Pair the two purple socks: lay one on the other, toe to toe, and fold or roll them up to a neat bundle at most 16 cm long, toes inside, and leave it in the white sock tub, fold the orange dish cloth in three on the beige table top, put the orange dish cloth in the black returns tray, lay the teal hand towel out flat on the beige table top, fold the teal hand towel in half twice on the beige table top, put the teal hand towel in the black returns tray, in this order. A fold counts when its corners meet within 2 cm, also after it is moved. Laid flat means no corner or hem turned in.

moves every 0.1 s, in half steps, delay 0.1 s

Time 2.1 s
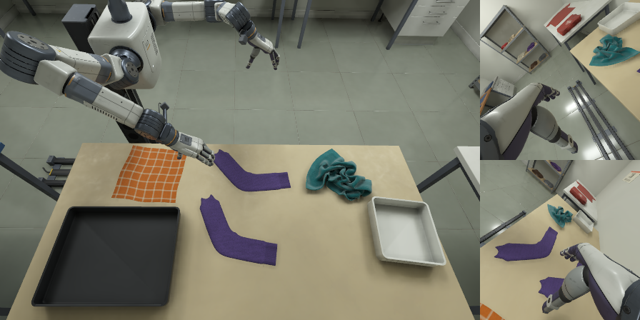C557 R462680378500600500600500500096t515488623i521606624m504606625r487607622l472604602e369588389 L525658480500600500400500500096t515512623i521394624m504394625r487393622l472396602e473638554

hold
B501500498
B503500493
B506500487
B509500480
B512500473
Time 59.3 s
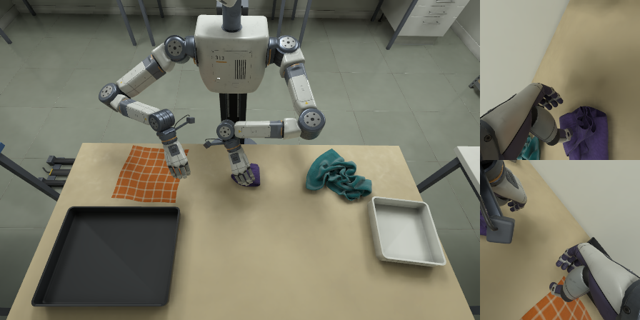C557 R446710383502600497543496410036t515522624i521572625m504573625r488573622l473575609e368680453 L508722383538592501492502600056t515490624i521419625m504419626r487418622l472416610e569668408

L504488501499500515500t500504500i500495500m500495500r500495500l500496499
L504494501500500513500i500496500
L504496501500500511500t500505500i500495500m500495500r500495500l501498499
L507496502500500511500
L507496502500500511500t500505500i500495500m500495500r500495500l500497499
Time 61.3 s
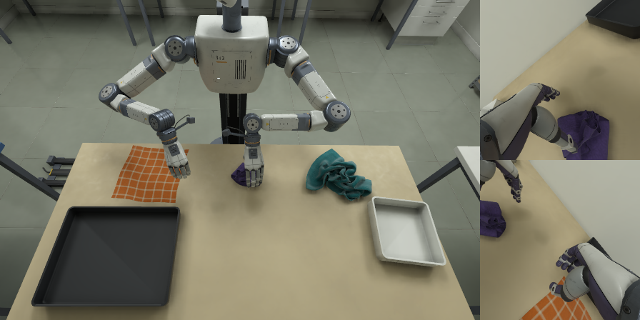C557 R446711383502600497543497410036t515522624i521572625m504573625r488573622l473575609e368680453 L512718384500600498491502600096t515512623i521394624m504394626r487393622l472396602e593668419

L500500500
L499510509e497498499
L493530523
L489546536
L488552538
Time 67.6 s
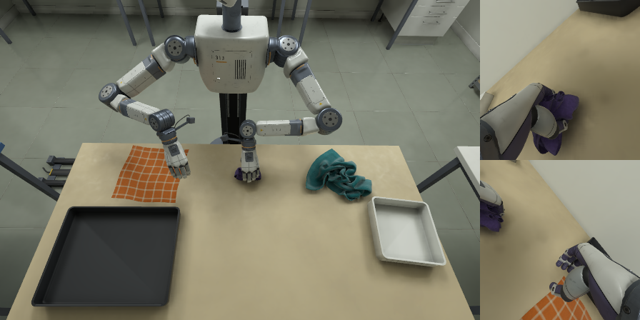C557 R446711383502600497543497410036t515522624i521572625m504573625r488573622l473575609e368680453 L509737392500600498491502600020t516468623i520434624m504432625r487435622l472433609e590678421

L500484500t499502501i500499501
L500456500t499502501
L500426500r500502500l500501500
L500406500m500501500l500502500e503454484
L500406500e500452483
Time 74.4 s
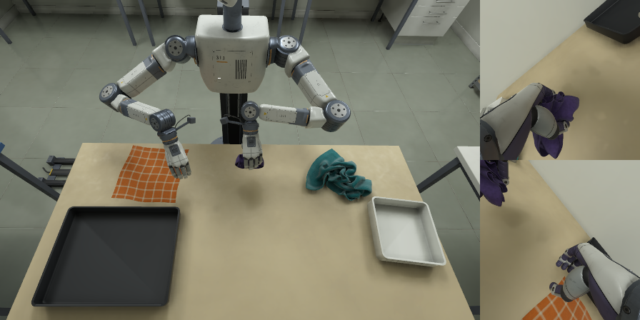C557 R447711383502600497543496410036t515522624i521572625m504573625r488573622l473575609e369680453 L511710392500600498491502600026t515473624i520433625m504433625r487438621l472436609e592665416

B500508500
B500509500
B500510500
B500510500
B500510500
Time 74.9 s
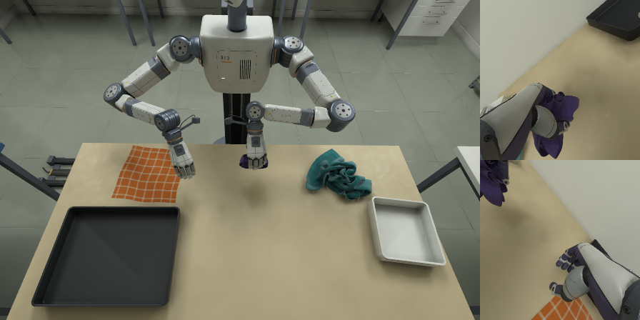C557 R451711383502600497543497410036t515522624i521572625m504573625r488573622l473575609e373680453 L515710392500600498491502600026t515473624i520433625m504433625r487438621l472436609e597665416

B500510500
B500510500
B500509500
B500508500
B500507500
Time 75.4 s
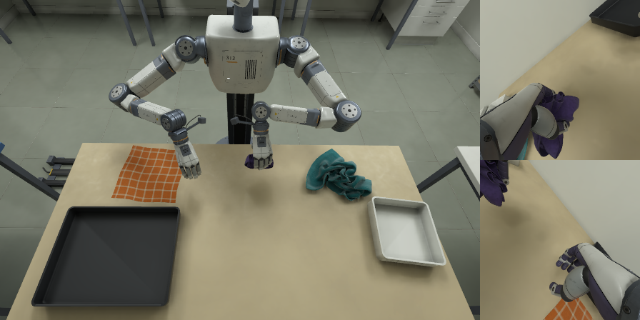C557 R457711383502600497543497410036t515522624i521572625m504573625r488573622l473575609e379680453 L521710392500600498491502600026t515473624i520433625m504433625r487438621l472436609e602665416

B500506500
B500505500
B500504500
hold
hold
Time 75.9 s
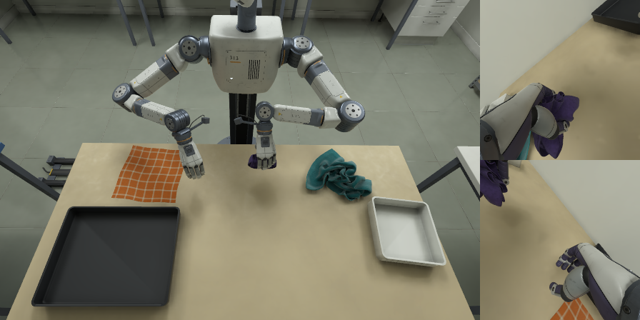C557 R460711383502600497543497410036t515522624i521572625m504573625r488573622l473575609e382680453 L524710392500600498491502600026t515473624i520433625m504433625r487438621l472436609e605665416

B500501500
B500503500
B500505500
B500506500
B500507500
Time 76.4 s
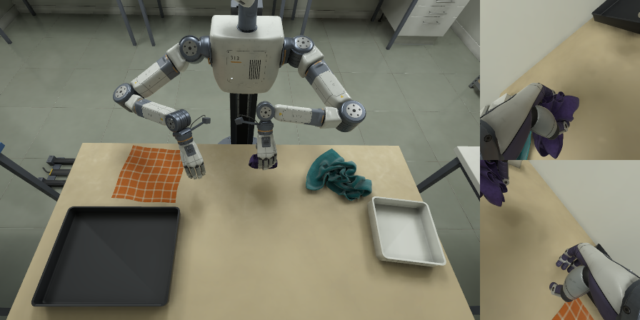C557 R461711383502600497543496410036t515522624i521572625m504573625r488573622l473575609e384680453 L525710392500600498491502600026t515473624i520433625m504433625r487438621l472436609e607665416

B500508500
B500509500
B500510500
B500510500
B500510500
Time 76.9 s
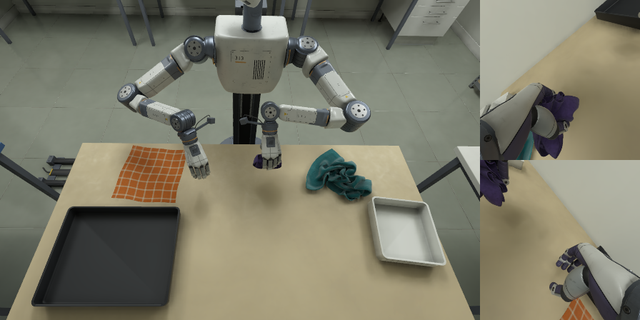C557 R466711383502600497543497410036t515522624i521572625m504573625r488573622l473575609e388680453 L530710392500600498491502600026t515473624i520433625m504433625r487438621l472436609e611665416

B500510500
B500510500
B500509500
B500508500
B500507500
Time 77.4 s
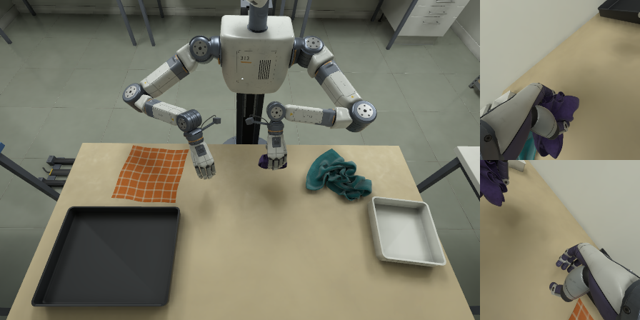C557 R471711383502600497543497410036t515522624i521572625m504573625r488573622l473575609e393680453 L535710392500600498491502600026t515473624i520433625m504433625r487438621l472436609e616665416

B500505500
B500504500
hold
hold
B500501500
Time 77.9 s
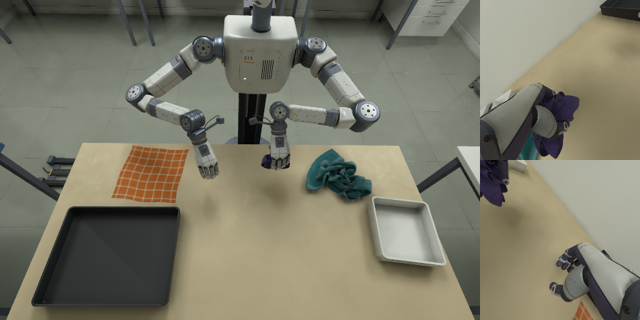C557 R474711383502600497543497410036t515522624i521572625m504573625r488573622l473575609e396680453 L538710392500600498491502600026t515473624i520433625m504433625r487438621l472436609e619665416

B500504500
B500506500
B500507500
B500508500
B500510500
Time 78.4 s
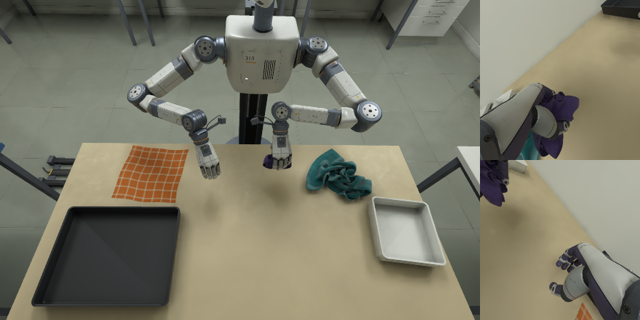C557 R477711383502600497543497410036t515522624i521572625m504573625r488573622l473575609e399680453 L540710392500600498491502600026t515473624i520433625m504433625r487438621l472436609e622665416

B500510500
B500509500
B500508500
B500507500
B499506500
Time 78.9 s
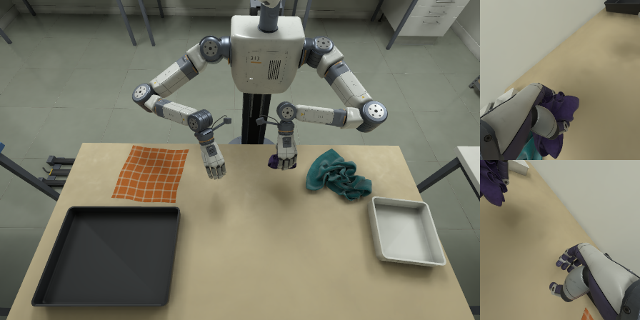C557 R481711383502600497543497410036t515522624i521572625m504573625r488573622l473575609e403680453 L545710392500600498491502600026t515473624i520433625m504433625r487438621l472436609e626665416

B499504500
hold
hold
hold
hold
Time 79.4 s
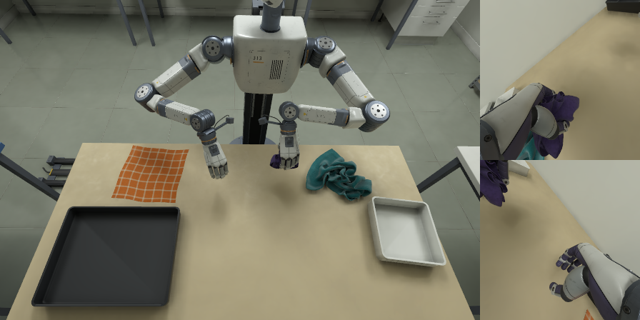C557 R483711383502600497543497410036t515522624i521572625m504573625r488573622l473575609e405680453 L547710392500600498491502600026t515473624i520433625m504433625r487438621l472436609e628665417

hold
hold
hold
hold
hold
hold
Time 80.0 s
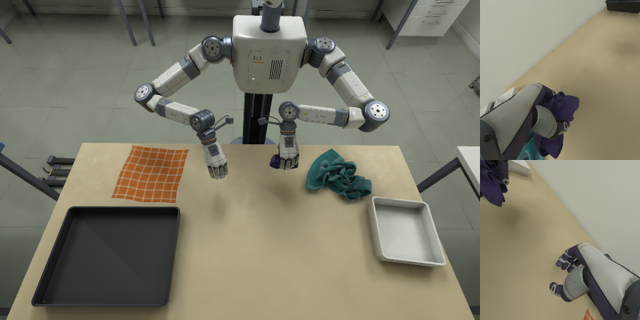C557 R483711383502600497543497410036t515522624i521572625m504573625r488573622l473575609e405680454 L547710392500600498491502600026t515473624i520433625m504433625r487438621l472436609e628665417

hold
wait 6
L538500481500498500500
L577500460
L603500449498496501500
L605498449498494501500e579478562
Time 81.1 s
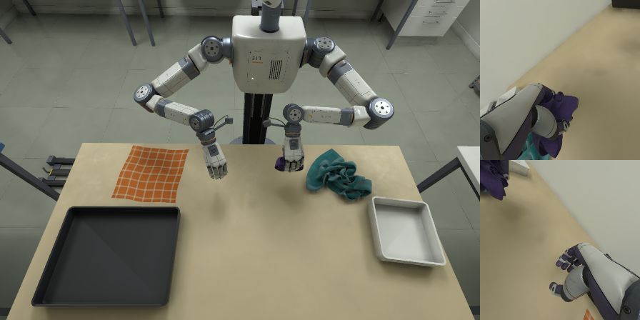C557 R482711383502600497543496410036t515522624i521572625m504573625r488573622l473575609e405680454 L554710388500600498490502600026t515473624i520433625m504433625r487438621l472436609e635664421

L602498447e570472560
L604498445497496499500e562476561
L604500445497496499500e552482558
L604500447498494501500e544484554
L604498447498494501500e536484549
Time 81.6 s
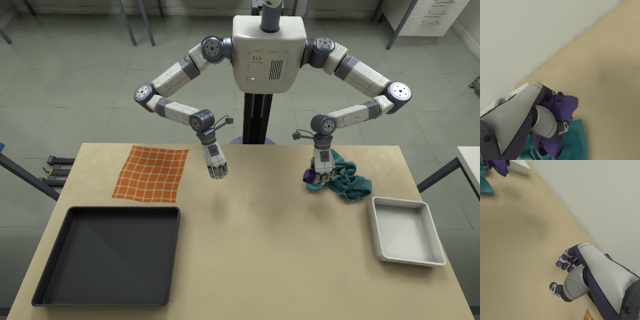C557 R483711383502600497543496410036t515522624i521572625m504573625r488573622l473575609e405680454 L581710374500600497486503599026t515473624i520433625m504433625r487438621l472436609e653659437

L602498447497496499500e530486543
L602500447497496499500e523488536
L602500447497496499500
L602500447498496501500
L604500447498494501500
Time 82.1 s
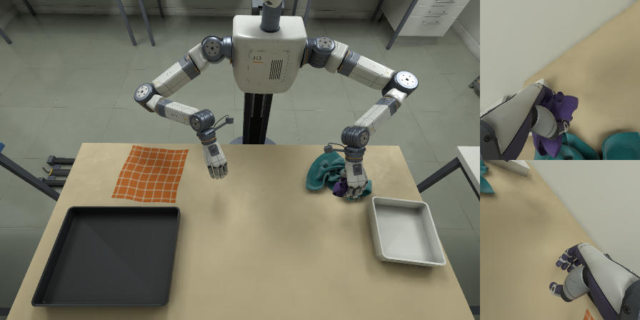C557 R483710383502600497543496410036t515522624i521572625m504573625r488573622l473575609e405680454 L608710360501600495482505598026t515473624i520433625m504433625r487438621l472436609e661655448

L602500447497494499500
L602498447
L602500447499496498500
L602500447497494499500e494496487
L602498445497494499500e489496481
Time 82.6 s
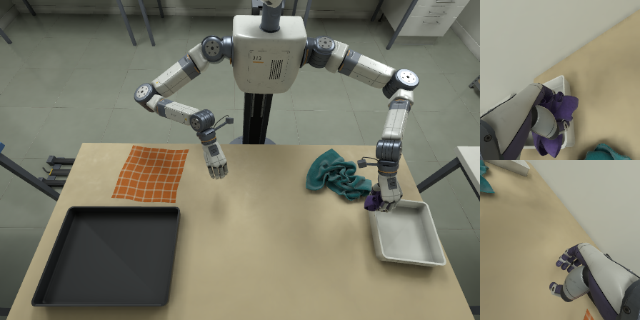C557 R483711383502600497543497410036t515522624i521572625m504573625r488573622l473575609e405680454 L636710346501600495478505598026t515473624i520433625m504433625r487438621l472436609e662655449

L598502447497496499500e484502474
L588516448497496499500e477510459
L571534450
L544556455
L521572463
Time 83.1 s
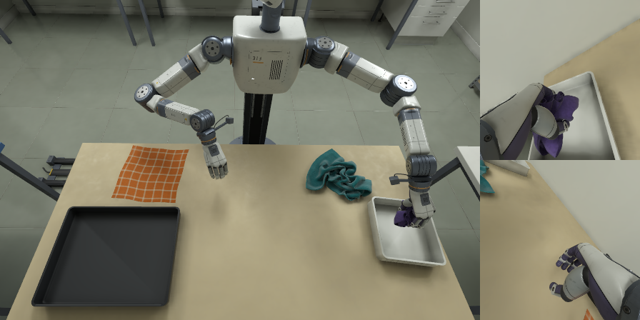C557 R483711383502600497543497410036t515522624i521572625m504573625r488573622l473575609e405680453 L661715331501600493475507597026t515473624i520433625m504433625r487438621l472436609e654658438

L505572477
L500562489
L499554498
L500550500
L498532501
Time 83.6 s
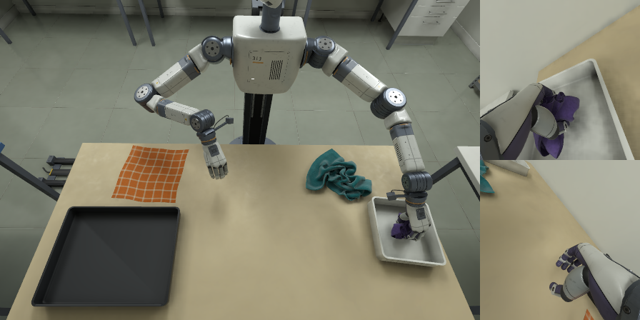C557 R483711383502600497543497410036t515522624i521572625m504573625r488573622l473575609e405680453 L663730327502600493475507597026t515473624i520433625m504433625r487438621l472436609e649665433

hold
hold
hold
L500500500
hold
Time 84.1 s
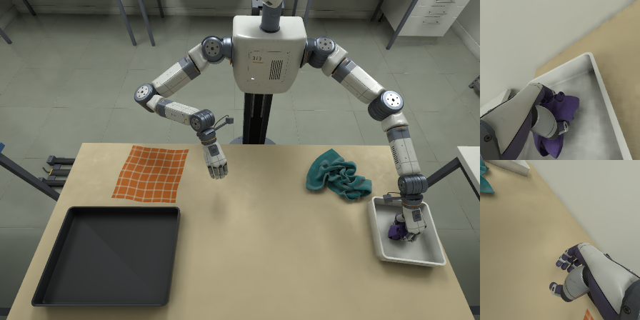C557 R483711383502600497543497410036t515522624i521572625m504573625r488573622l473575609e405680453 L663735327502600493475507596026t515473624i520433625m504433625r487438621l472436609e647667433

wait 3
Lm500499500l500499500
Lt500502500i501498500m500498500r500496500l500496500
Lt500504500i501496500m500496500r500491500l500491500
Lt500505500i500496500m500496500r500491500l500491500
hold
hold
Lt500503500i500497500m500497500r500496500l500497500
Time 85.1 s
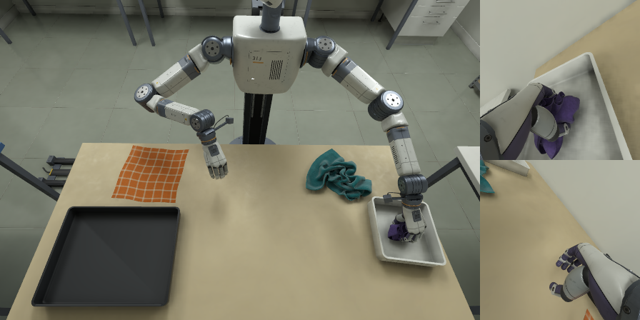C557 R483711383502600497543497410036t515522624i521572625m504573625r488573622l473575609e405680453 L663735327502600493475507596035t515478624i521428625m504428625r487428622l472426609e647667433

hold
hold
hold
Lt500503500i500497500m500497500r500497500l500497500
hold
hold
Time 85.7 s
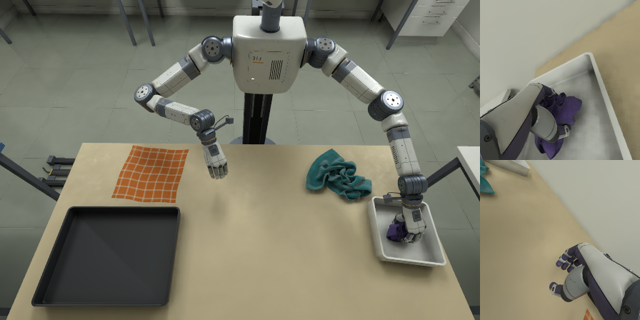C557 R483711383502600497543497410036t515522624i521572625m504573625r488573622l473575609e405680453 L663735327502600493475507596042t515482624i521425625m504425625r487424622l472422609e647667433

hold
Lt500503500i500497500m500497500r500497500l500497500
hold
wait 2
Lt500503500i500497500m500497500r500497500l500497500
hold
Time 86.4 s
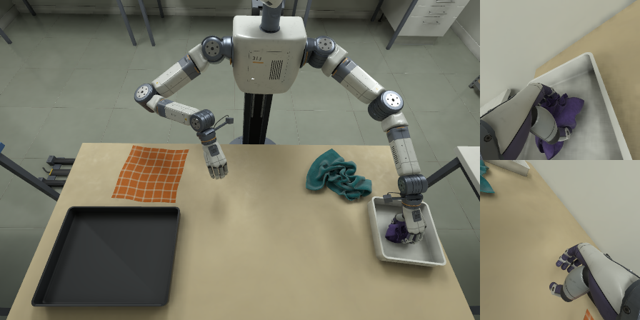C557 R483711383502600497543497410036t515522624i521572625m504573625r488573622l473575609e405680453 L663735327502600493475507596051t515486624i521420625m504420625r487419622l472418609e647667433

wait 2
Lt500503500i500497500m500497500r501497500l500497500
Ll501498500
Lr500498500l501498500
Li500499500
Lt500503500i500497500m500497500r500497500l500497499
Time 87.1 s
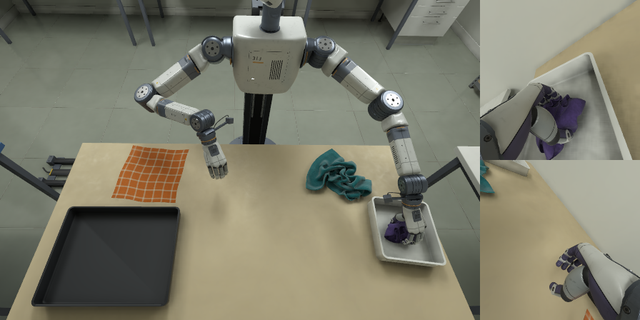C557 R483711383502600497543497410036t515522624i521572625m504573625r488573622l473575609e405680453 L663735327502600493475507596062t515492624i521415625m504415625r488414622l473412609e647667433

Li500497500
hold
hold
Lt500504500i500497500m500497500r500497500l499495498
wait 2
Lt500501500i500499500
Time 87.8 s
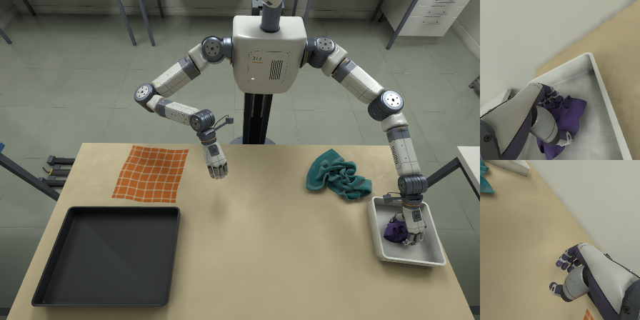C557 R483711383502600497543497410036t515522624i521572625m504573625r488573622l473575609e405680453 L663735327502600493475507596073t515497624i521409626m504410625r488409622l473410609e647667433

Lt500503500i500497500m500496500r500497500l499494498
Li500497500
hold
hold
Lt500503500i500497500m500497500r500497500l500497499
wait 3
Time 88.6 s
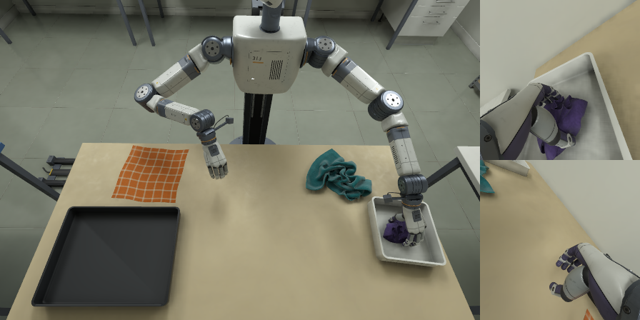C557 R483711383502600497543497410036t515522624i521572625m504573625r488573622l473575609e405680453 L663735327502600493475507596085t515503624i521404626m504403625r488403622l472403606e647667433

L501484502
L498454505
L497424516e535456526
L497406529
L499416553
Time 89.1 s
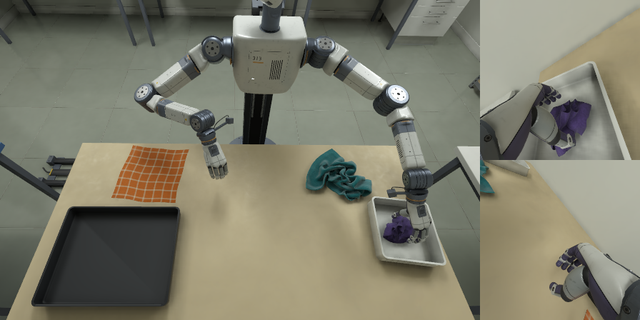C557 R483711383502600497543497410036t515522624i521572625m504573625r488573622l473575609e405680454 L662723329502600493475507596085t515503624i521404626m504403625r488403622l472403606e651662435

L499446583
L500472597
L500484591
L499490564
L500496530
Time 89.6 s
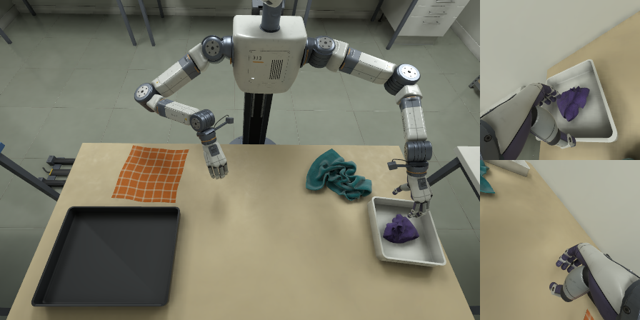C557 R483710383502600497543496410036t515522624i521572625m504573625r488573622l473575609e405680454 L662712350502600493474508596085t515503624i521404626m504403625r488403622l472403606e665654456

L498500505503500501500
L499502498
hold
R500496500 L502496499
R500484500e500486500 L500484500e500480500
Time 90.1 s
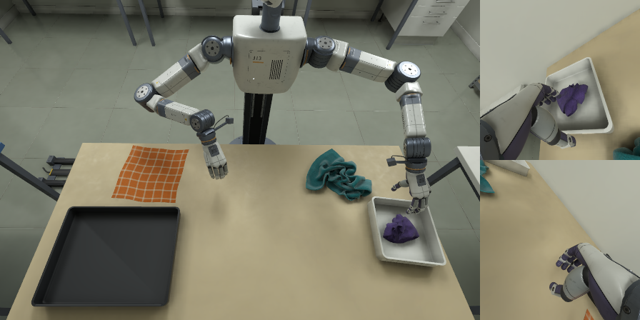C557 R483710383502600497543497410036t515522624i521572625m504573625r488573622l473575609e405680453 L662712352502600494474507596085t515503624i521404626m504403625r488403622l472403606e666653460

R500468500e500468500 L500470500e500464500
R500454500e500456500 L500454500e501454502
R501446502e499452498 L501446502e501454502
R501444502e499452498 L500444500e501452502
R500452500e499454498 L500452500e500454500
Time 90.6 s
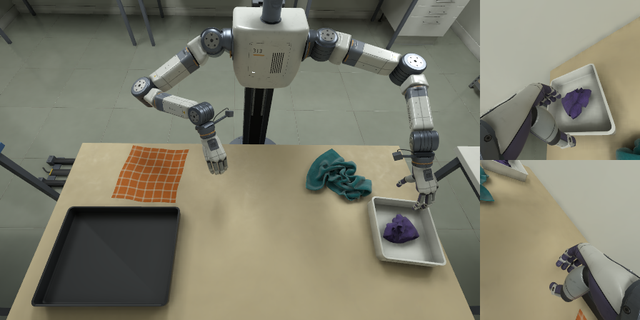C557 R483700383502600497543496410036t515522624i521572625m504573625r488573622l473575609e405672453 L662701352502600494474507596085t515503624i521404626m504403625r488403622l472403606e666644460

R499462498e500458500 L500460500e500458500
R499462498e500458500 L500460500e500458500
R500460500e501458502 L500460500e500458500
R501462502e501458502 L500464500e500456500
R501476502e499466504 L500476500e499466498
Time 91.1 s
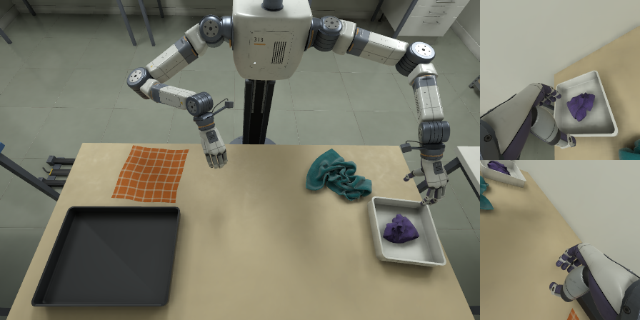C557 R483688383502600497543496410036t515522624i521572625m504573625r488573622l473575609e405660453 L662690351502600494474507596085t515503624i521404626m504403625r488403622l472403606e666633460

R500490500
hold
hold
hold
hold
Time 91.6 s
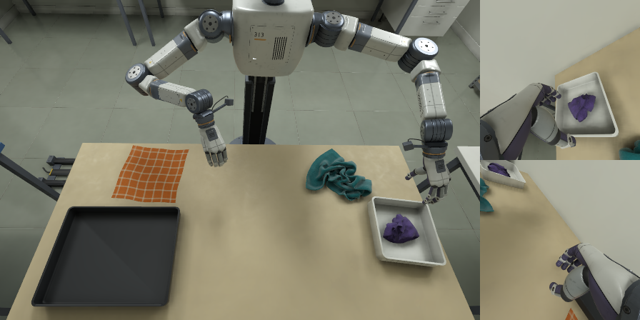C557 R483687383502600497543497410036t515522624i521572625m504573625r488573622l473575609e405656454 L662688351502600494474506596085t515503624i521404626m504403625r488403622l472403606e666629459

B500499500
B501495500
B501488500
B499480500
B500472500
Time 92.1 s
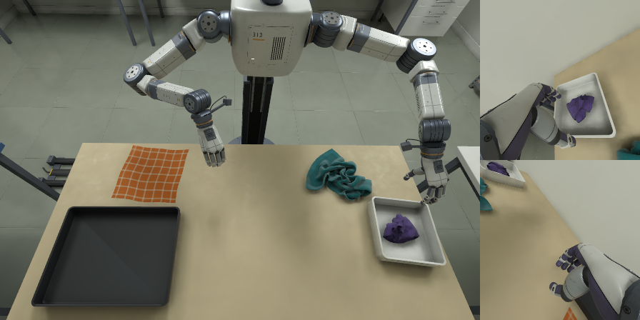C557 R480686383501600497543497410036t515522624i521572625m504573625r488573622l473575609e402656453 L659688351502600494474506596085t515503624i521404626m504403625r488403622l472403606e664629459

B501465500
B500458500
B500452500
B500447500
B500443500
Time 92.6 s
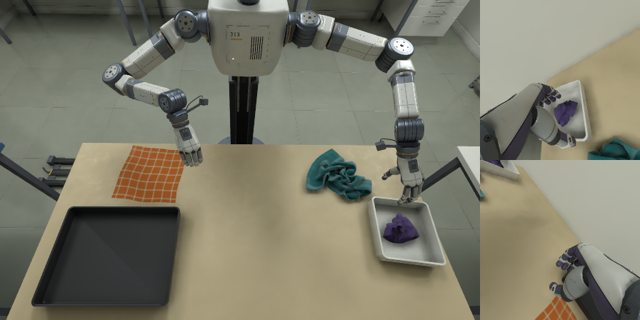C557 R455686383502600497543497410036t515522624i521572625m504573625r488573622l473575609e376656453 L634688351502600494474506596085t515503624i521404626m504403625r488403622l472403606e638629459

B500438500
B500434500
B501432500
B501431500
B500430500
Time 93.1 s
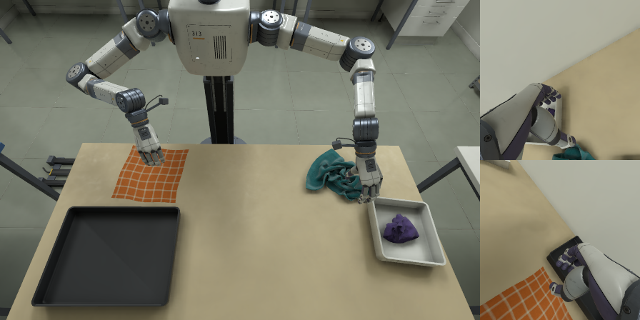C557 R422686383502600497543496410036t515522624i521572625m504573625r488573622l473575609e348656453 L601688351502600494474507596085t515503624i521404626m504403625r488403622l472403606e609629459

B500430500
B500429500
B500432500
B500435500
B500438500
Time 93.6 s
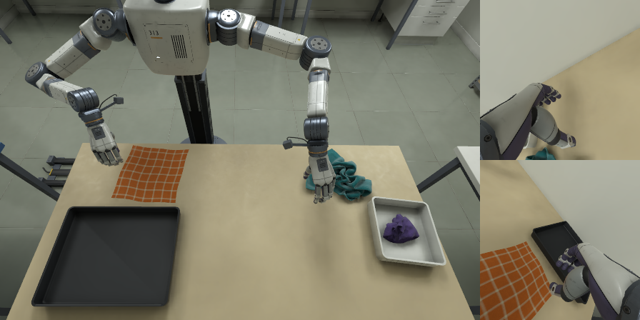C557 R383686383502600497543496410036t515522624i521572625m504573625r488573622l473575609e309656453 L562687351502600494474507596085t515503624i521404626m504403625r488403622l472403606e571629459

B501442500
B501445500
B500451500
B500458500
B500464500
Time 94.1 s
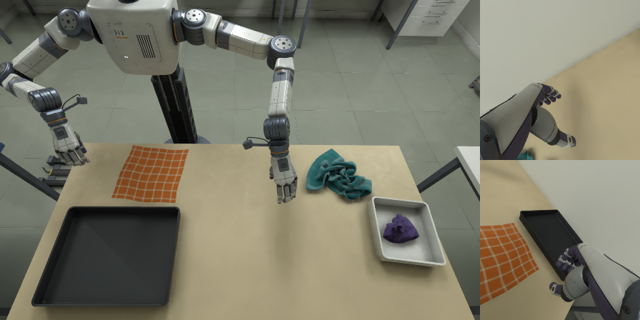C557 R353687383502600497543496410036t515522624i521572625m504573625r488573622l473575609e278656453 L532687351502600494474507596085t515503624i521404626m504403625r488403622l472403606e540629459

B500470500
B500478500
B500486500
B500493500
hold
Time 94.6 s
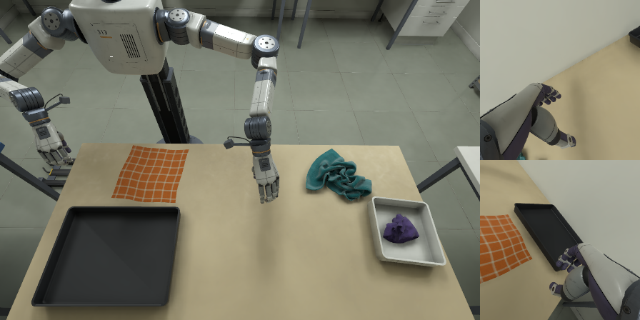C557 R340686383502600497543496410036t515522624i521572625m504573625r488573622l473575609e263656453 L519687351502600494474507596085t515503624i521404626m504403625r488403622l472403606e524629459

hold
hold
hold
hold
hold
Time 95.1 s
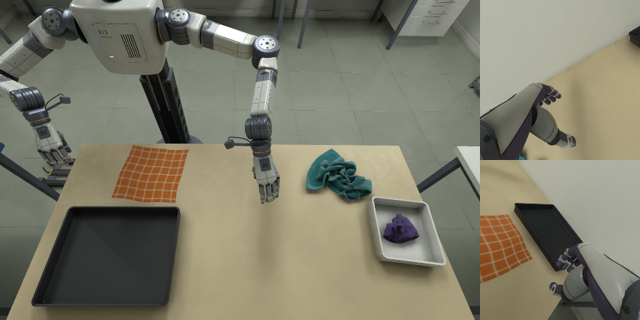C557 R341686383502600497543497410036t515522624i521572625m504573625r488573622l473575609e263656453 L520688351502600494474507596085t515503624i521404626m504403625r488403622l472403606e524629459

Lt500501500i499498500m500510499r500503500l500499500
Lt500504500i497495500m500528490r500520496l501511503
Lt500507499i495493499m502546470r501546479l504540499
Lt500507499i495494498m502540456r502550456l507556476
Lm503522466r502532453l505541456
